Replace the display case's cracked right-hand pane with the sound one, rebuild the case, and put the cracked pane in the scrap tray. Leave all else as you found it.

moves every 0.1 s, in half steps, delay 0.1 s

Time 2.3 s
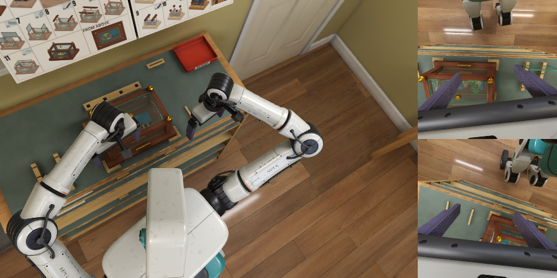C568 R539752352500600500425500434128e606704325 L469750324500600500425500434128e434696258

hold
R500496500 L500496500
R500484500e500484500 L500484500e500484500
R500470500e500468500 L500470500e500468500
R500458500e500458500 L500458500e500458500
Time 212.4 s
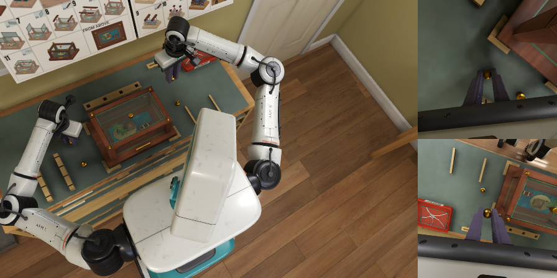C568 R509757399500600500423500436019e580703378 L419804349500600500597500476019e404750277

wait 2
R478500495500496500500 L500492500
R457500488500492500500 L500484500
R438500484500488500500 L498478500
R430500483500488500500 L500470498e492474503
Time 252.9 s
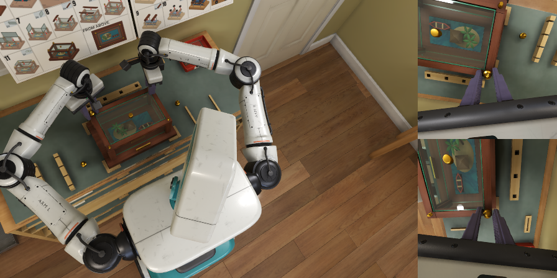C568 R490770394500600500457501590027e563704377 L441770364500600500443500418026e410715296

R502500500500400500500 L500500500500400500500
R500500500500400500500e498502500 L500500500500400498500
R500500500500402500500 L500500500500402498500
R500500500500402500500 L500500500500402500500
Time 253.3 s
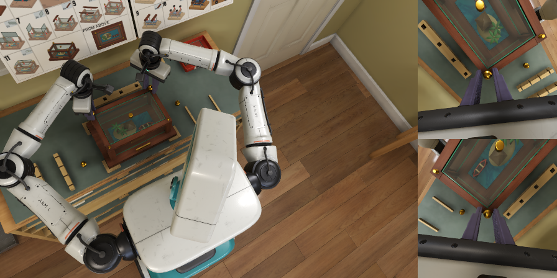C568 R490770394500600500404500528027e563706377 L441770364500600500524500403026e410713296

R500500500500402500500 L500500500500402500500
R500500500500402500500 L500500500500402500500
R500500500500400500500 L500500500500402500500
R500500500500408500500 L500500500500408500500
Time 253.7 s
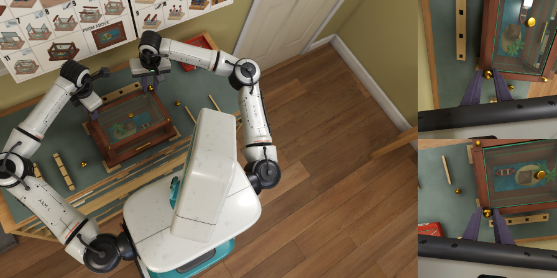C568 R490770394500600499407500464027e563708378 L441770364500600500578500437026e410713296

R500500500500444500500 L500500500500442500500
R500500500500480500500
hold
R500500500500500500474 L500500500500500500474
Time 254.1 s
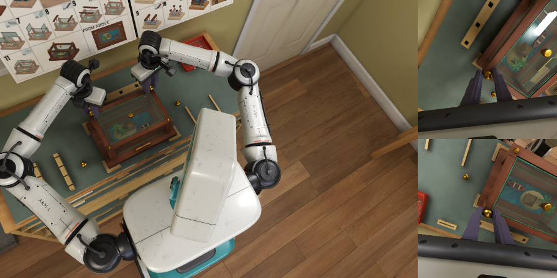C568 R490770394500600499431500427027e563709378 L441770364500600500597500476026e410712296

hold
hold
hold
hold
hold
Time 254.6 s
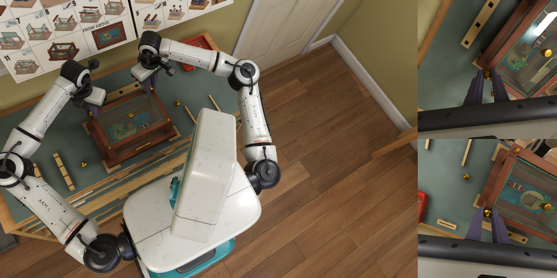C568 R490770394500600499431500427019e563709378 L441770364500600500597500477019e410712296

R500500500500508500500 L500500500500508500500
R500500500500542500500 L500500500500542500500
R500500500500578500500e502488498 L500500500500578500500
R500500500500594500500 L500500500500594500500
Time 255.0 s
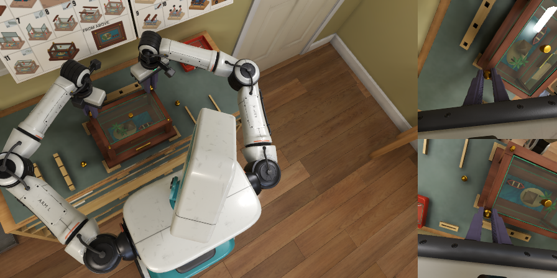C568 R490770394500600499422500437019e563709378 L441770364500600500593500464019e410713296

R500500500500598500500 L500500500500598500500
R500500500500600500500 L500500500500600500500
R500500500500600498500 L500500500500598500500
R500500500500598498500 L500500500500598500500
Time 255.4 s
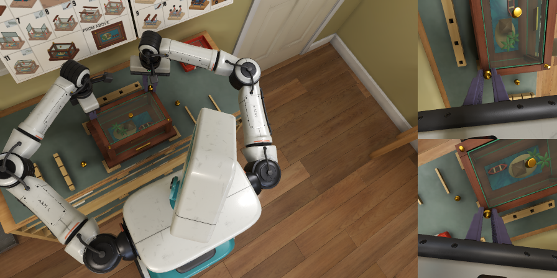C568 R490770394500600499401500515019e563707377 L441770364500600500536500407019e410714296

R500500500500598498500 L498500500500598500500
R502500500500598500500 L498500500500600500500e500498500
R502500500500600498500 L498500500500600502500
R502500500500600498500 L498500502500598502500
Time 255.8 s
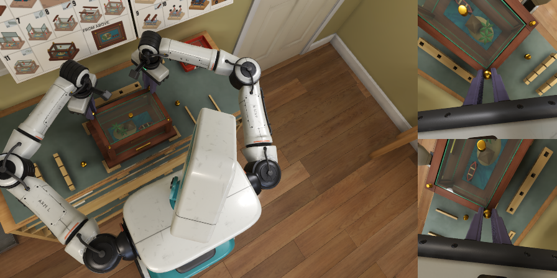C568 R490770394500600499437500578019e563705377 L441770364501600500463500407019e410714296

R502500500500600498500e499484496 L498500502500598500500
R502500500500600498500 L500500502500600500500
R500500500500594500500 L500500500500594500500
R498500500500558500500 L502500498500560500500
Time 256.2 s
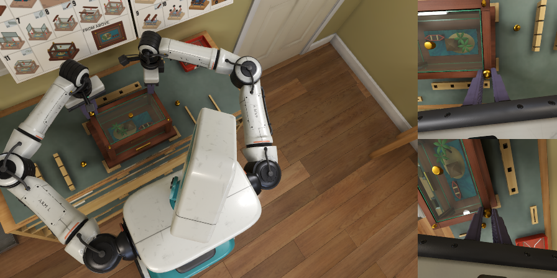C568 R490770394500600500506500600019e563703377 L441770364500600500411500455020e410715296

R500500500500522500500 L500500500500522500500
L500500500
hold
R500500500500502500515 L500500500502500500515
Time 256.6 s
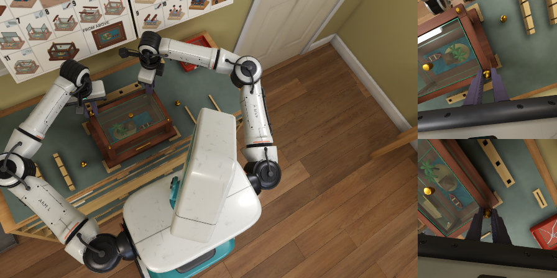C568 R490770394500600500523500597019e563702376 L441770364500600500404500471019e410715297

hold
L500500500500500500500
hold
hold
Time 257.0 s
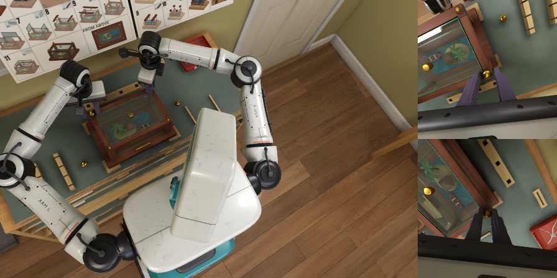C568 R490770394500600500523500597023e563702376 L441770364500600500404500471034e410715296

hold
hold
R500496500 L500496500
R500492500 L500492500
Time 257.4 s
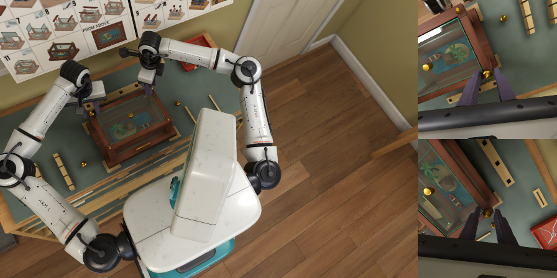C568 R490770394500600500523500597034e563702376 L441770364500600500404500471034e410715296

R498486500 L500488500
R500484500 L500484500
R500476500 L500476500
R506470501500496500500 L500470498500496500500
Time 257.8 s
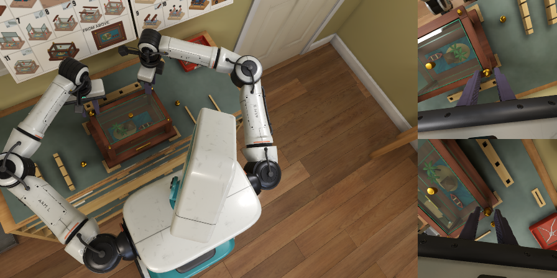C568 R490766394500600500523500597034e563701376 L441766364500600500404500471034e410713296

R528466504500470500500 L496468483500466500500
R556468507500440500500 L492470467500434500500
R579480511500418500500 L492480455500410500500
R591496512500402500500 L491490450500398500500e475486460
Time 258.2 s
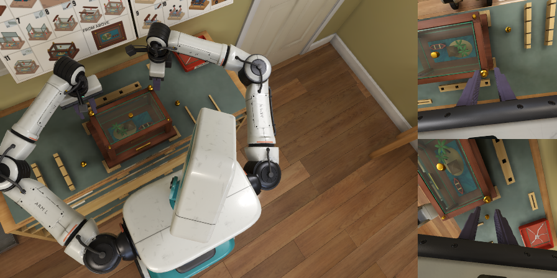C568 R501760395500600500484500599034e574699377 L439760358500600501425500434034e407711292

R585514511498396500500 L489496448498394500500
R571532510498396500500e568524501 L489498446498392500500
R550558505500396498500e552530501 L489500446498392498500
R530578502500396498500e530538504 L489502448500392498500
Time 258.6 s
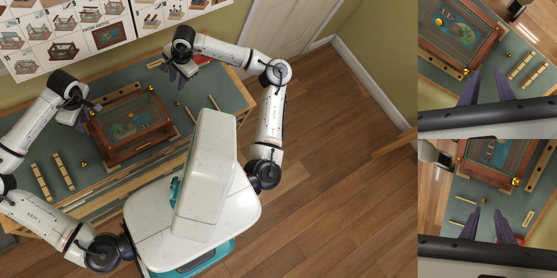C568 R517767397500600500419500558034e589705377 L437760346500600500496500400034e402709282

R514594502500398500500 L489502450500392500500
R504600501500402500500 L489502450498392500500
R500592500500414500500 L490506452498392500500
R498576500500430500500 L490512456500392500500e487496458
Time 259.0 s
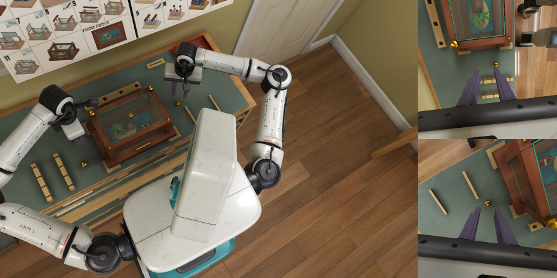C568 R519785397500600500400500497034e591713378 L435760336500600500563501422034e398709274

R500544500500458500500 L491518462500392498500e489498460
L494524469500392498500e490506466
R500500500 L495532477498392500500e493508477
L496540483498392500500e494506481
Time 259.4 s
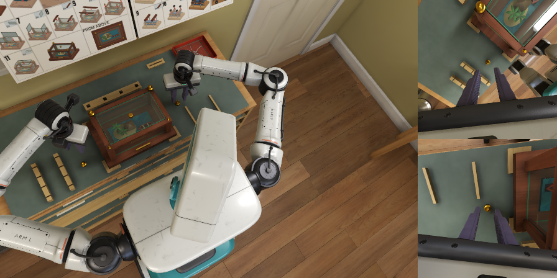C568 R518793397500600500404500471034e591718379 L433766328500600500600500503034e395709264

L499548492500392500500
L499554496500392500500
L500556498500392500500
L500558500500392500500
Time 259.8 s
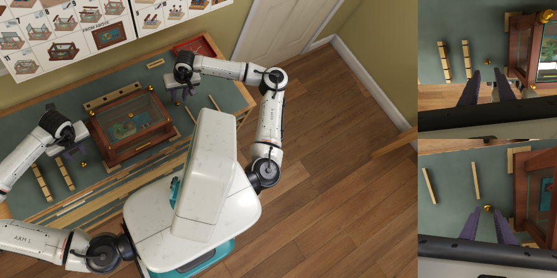C568 R518793397500600500404500472034e591718379 L433776327500600500574500568034e395711262

L500560500500392500500
L500558500500394500500e498514500
L500554500500402500500
L500544500500416500500
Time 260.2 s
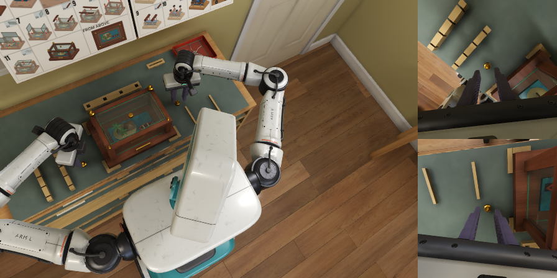C568 R518793397500600500404500472034e591718379 L433789327500600500502500600034e394716263

L500526500500450500500
L500508500502482500500
hold
hold
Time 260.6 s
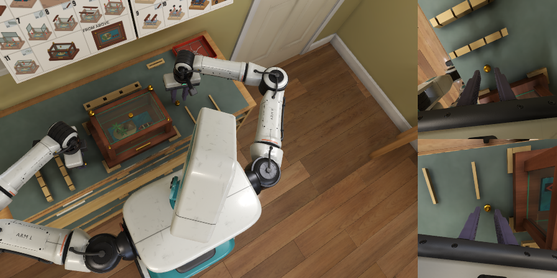C568 R518793397500600500404500472034e591718379 L433793327500600500471500596034e394718263

R498522500 L500522500
R498544500 L500544500
R500550502 L500548502
R500540502 L500540502
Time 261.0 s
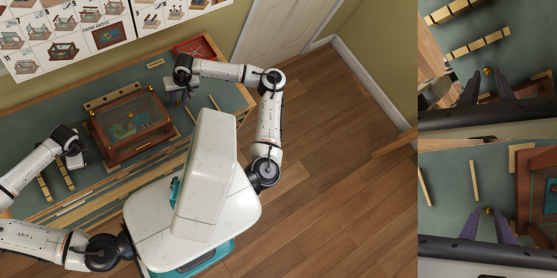C568 R518801397500600499404500472034e590721379 L433801327500600500471500596034e394721263

R500524500 L500524500
L500508500
hold
R500500498500500500466 L500500500500500500466
R500500500
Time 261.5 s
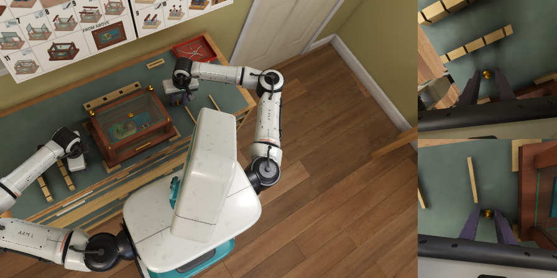C568 R518804397500600500404500472034e590722379 L433804327500600500471500596034e394722264

hold
hold
hold
hold
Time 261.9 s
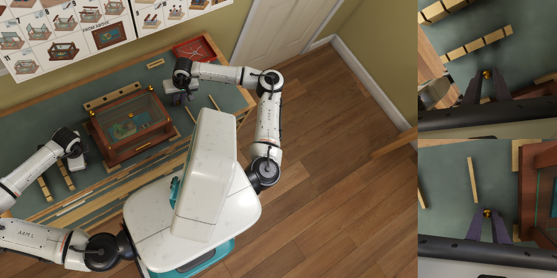C568 R518804397500600500404500472019e590722379 L433804327500600500471500596019e394722264

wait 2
R500492500 L500494500
R500486500 L500486500
R500478500 L500476500
R500468500500498500500 L500468500
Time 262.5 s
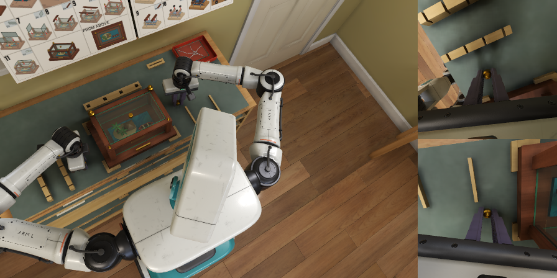C568 R518802397500600500404500472019e590721379 L433802327500600500471500596019e394721263

R500448500500492500500 L500446498e501474496
R500430500500488500500 L500424498e501462494
R502414500500484500500 L500408500
R500404500500482500500e501458496 L500400500498500500500
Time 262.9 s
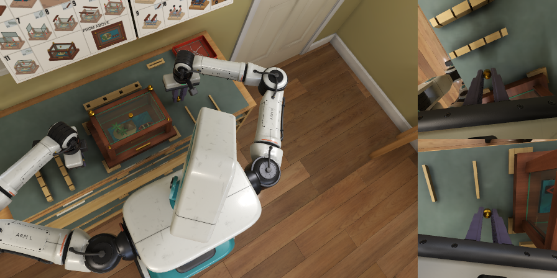C568 R518789397500600500406500465019e591715379 L433788327500600501471499596019e394715262

R500400500500480498500e495452495 L502396500
R499402496500478498500e491456495 L510398503
R493410479500478500500e491464495 L531408508
R487420458500476500500e489466494 L556424516
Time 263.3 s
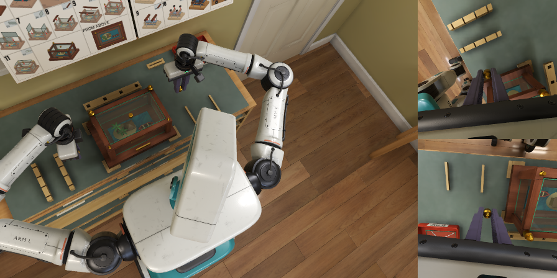C568 R518770397500600500412500453019e591708378 L433768327500600500471500596019e395708263

R483446433500476500500e489468494 L580454523
R477470416498476500500 L592480524
R474488408498478500500 L586494524
R472498407498482500500 L570500519
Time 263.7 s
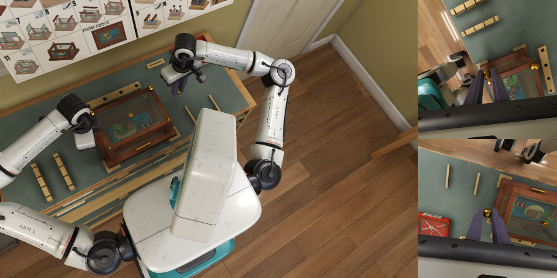C568 R514757384500600500422500438019e588701377 L450757331500600500471500596019e401700275

R475500418498484500500 L541502512
R481500433498486500500
R489500460500492500500
hold
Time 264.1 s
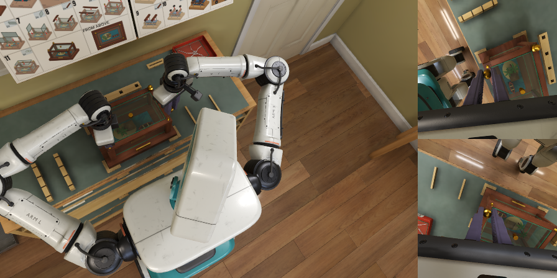C568 R509757364500600500431500427019e582699377 L459757334500600500471500596019e405698283

hold
hold
hold
hold
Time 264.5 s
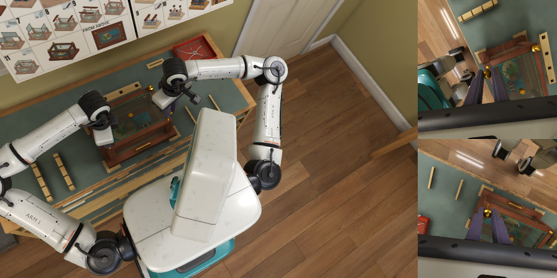C568 R508757364500600500431500427019e582700377 L459757334500600500471500596019e405698283

R500518500 L500518500
R500538500 L500538500
R498546500 L500546500
R498542500 L500542500
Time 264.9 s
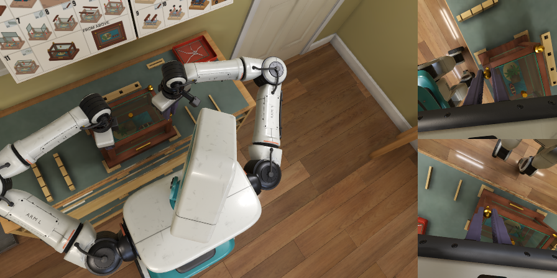C568 R508764364500600500431500427019e582703378 L459764334500600500471500596019e404701283

R500530498 L500528500
R502516500 L500516500
R500508500 L500510500
R500508500 L500508500
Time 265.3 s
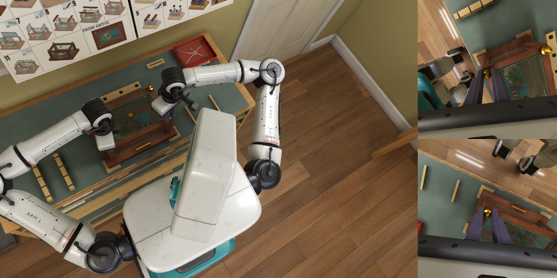C568 R508768364500600500431500427019e582705378 L459768334500600500471500596019e404703283

hold
hold
L500502500
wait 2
R500500500500544500500e503486496 L500502500500546500500
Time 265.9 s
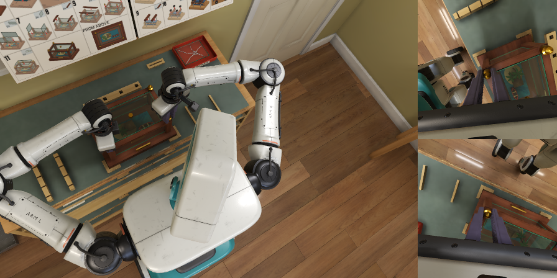C568 R508769364500600500431500427019e582705378 L459769334500600500471500596019e404704283

R500502500500590500500 L500502500500590500500
R500502500500606500500 L500502500500606500500
R500502500500606500500 L500502500500608500500e501506504
R500502500500606500500 L500502500500606500500
